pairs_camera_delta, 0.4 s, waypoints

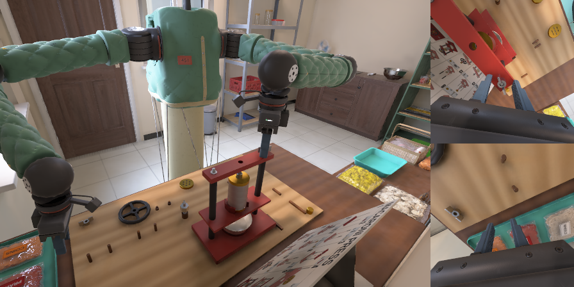R -397 258 562, -17 89 43, 36 46 -81, 33. L 136 14 598, -3 87 49, 27 -46 84, 43. Base. Camera 571, 3 -87 -49

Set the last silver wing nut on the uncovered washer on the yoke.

R: position x=+17 y=-13 z=-11 rotation rx=+1.5 ry=-6.4 rz=-4.6 grip=+4 | L: position x=-8 y=-24 z=-15 rotation rx=+0.1 ry=-0.1 rz=+0.0 | base forward=+0 left=+1 turn_left=+0.0
